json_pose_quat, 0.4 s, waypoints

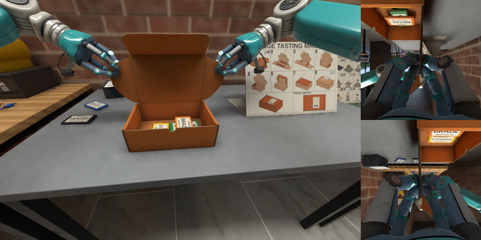R 579 -123 969, -6 78 -62, -75 38 55, 2, tips 0 -9 122, 6 0 122, 0 7 122, -9 0 121. L 550 194 974, 9 -79 -60, 67 50 -56, 2, tips 0 8 123, 7 0 124, 0 -8 123, -8 0 123. Base. Head 0 33. Camera 167 0 1045, 84 0 -54, 0 -100 0
{"right": {"position": [0.579, -0.123, 0.969], "rotation": [0.154, -0.380, 0.815, 0.409], "gripper": 0.002, "thumb": [0.000, -0.009, 0.122], "index": [0.006, 0.000, 0.122], "middle": [0.000, 0.007, 0.122], "ring": [-0.009, 0.000, 0.121]}, "left": {"position": [0.550, 0.194, 0.974], "rotation": [0.195, 0.303, 0.843, -0.399], "gripper": 0.002, "thumb": [0.000, 0.008, 0.123], "index": [0.007, 0.000, 0.124], "middle": [0.000, -0.008, 0.123], "ring": [-0.008, 0.000, 0.123]}, "base": [0.000, 0.000, 0.000], "head": [0.001, 0.574]}

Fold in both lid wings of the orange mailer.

{"right": {"position": [0.559, -0.120, 0.970], "rotation": [0.252, -0.165, 0.881, 0.365], "gripper": 0.000, "thumb": [0.000, 0.005, 0.113], "index": [-0.016, 0.000, 0.106], "middle": [0.000, -0.015, 0.106], "ring": [0.008, 0.000, 0.110]}, "left": {"position": [0.529, 0.186, 0.972], "rotation": [0.284, 0.081, 0.891, -0.345], "gripper": 0.000, "thumb": [0.000, -0.011, 0.112], "index": [-0.018, 0.000, 0.105], "middle": [0.000, 0.016, 0.106], "ring": [0.015, 0.000, 0.106]}, "head": [-0.001, 0.574]}
